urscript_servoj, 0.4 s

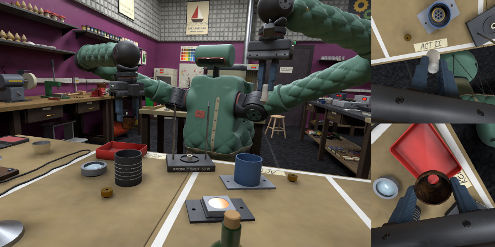R joints 117 36 -101 108 -68 88 -11, 701 -75 146, 0 0 -100, -98 18 0, 54. L joints 144 61 -118 113 120 -99 38, 616 356 271, 0 0 -100, -18 -98 0, 16. Torso joints 459. Base. Camera 1277 449 280, -87 -45 -19, -47 88 4
servoj([2.0419, 0.6307, -1.7683, 1.8819, -1.1887, 1.5368, -0.1839]) # right
rq_move(131) # right
servoj([2.5154, 1.0604, -2.0647, 1.9726, 2.0950, -1.7294, 0.6609]) # left
rq_move(217) # left
set_torso([0.459])
set_base([0.000, 0.000, 0.0000])

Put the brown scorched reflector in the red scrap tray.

servoj([2.0097, 0.6661, -1.7886, 1.9033, -1.2324, 1.5156, -0.2014]) # right
rq_move(142) # right
servoj([2.5149, 1.0620, -2.0655, 1.9740, 2.0934, -1.7285, 0.6606]) # left
rq_move(255) # left
set_torso([0.461])
set_base([0.000, 0.000, -0.0002])
